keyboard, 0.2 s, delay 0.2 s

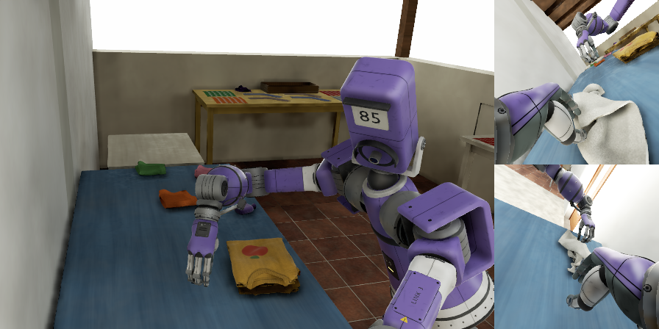R -73 628 958, 0 100 0, -16 0 -99, 32, tips 15 23 124, 21 70 126, 4 70 125, -12 71 121. L -101 706 658, -22 88 41, 41 47 -78, 30, tips 15 -24 125, 21 -69 126, 4 -70 125, -13 -70 121. Base. Camera 1560, 1 32 95, 100 -5 0

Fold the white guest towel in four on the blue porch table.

R> x1 L> f1 x1
